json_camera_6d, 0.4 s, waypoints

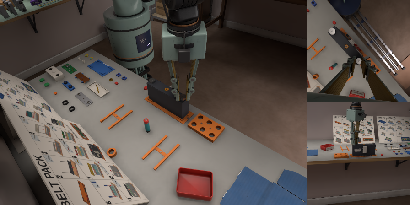R 103 -33 705, 9 70 71, 99 -3 -11, 22. Base. Camera 606, -9 -70 -71
{"arm": {"position": [0.103, -0.033, 0.705], "rotation": [0.056, -0.714, 0.698, 0.994, -0.026, -0.107], "gripper": 0.022}, "base": [0.000, 0.000, 0.000]}

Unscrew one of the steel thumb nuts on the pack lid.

{"arm": {"position": [0.103, -0.034, 0.704], "rotation": [0.125, -0.713, 0.689, 0.988, 0.023, -0.156], "gripper": 0.037}, "base": [0.000, 0.000, 0.000]}
